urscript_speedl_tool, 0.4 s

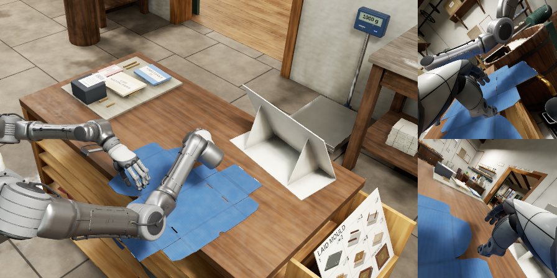R 3 1114 1327, -8 88 46, -12 -47 87, 64, tips 12 11 134, 25 91 135, 6 91 135, -11 92 131. L -210 1112 1117, 36 88 -30, -67 47 57, 64, tips 12 -11 134, 25 -91 135, 6 -91 135, -11 -92 131. Base. Camera 1189, 3 63 78, 100 -5 0

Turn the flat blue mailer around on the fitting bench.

speedl(in_tool([0.000, -0.003, 0.097, 0.01, -0.04, 0.05]), a=5) # right
rq_move(99) # right
set_thumb([0.000, 0.000, 0.000]) # right
set_index([0.000, 0.000, 0.000]) # right
set_middle([0.000, 0.000, 0.000]) # right
set_ring([0.000, 0.000, 0.000]) # right
speedl(in_tool([0.029, 0.014, 0.089, -0.01, 0.03, 0.03]), a=5) # left
rq_move(97) # left
set_thumb([0.000, 0.000, 0.000]) # left
set_index([0.000, 0.000, 0.000]) # left
set_middle([0.000, 0.000, 0.000]) # left
set_ring([0.000, 0.000, 0.000]) # left
set_base([0.000, 0.000, 0.000])
